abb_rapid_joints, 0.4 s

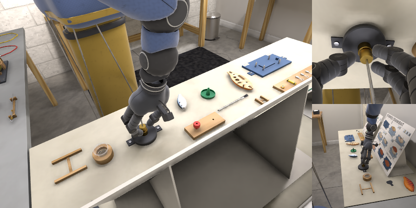R joints 103 21 -134 115 -56 12 -91, 545 -135 53, -30 -11 -95, -2 -99 12, 25, tips 0 -24 177, 15 22 178, -15 23 178. Torso joints 834. Base. Camera 913 -293 484, -65 37 -66, 57 82 -10
MoveAbsJ [102.6,21.3,-134.3,115.2,-56.4,12.0,-91.1], vmax, fine, tool0;
g_MoveTo 24.6;
Set_thumb [0.0,-24.5,176.8];
Set_index [15.2,22.3,177.6];
Set_middle [-15.2,23.0,178.2];
Set_torso [834.1];
Set_base [0.0,0.0,0.0];

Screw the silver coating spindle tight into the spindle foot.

MoveAbsJ [101.2,14.2,-132.4,119.4,-66.5,-0.2,-129.9], vmax, fine, tool0;
g_MoveTo 24.5;
Set_index [15.2,22.6,177.7];
Set_middle [-15.2,22.6,178.3];
Set_base [0.0,0.2,0.0];
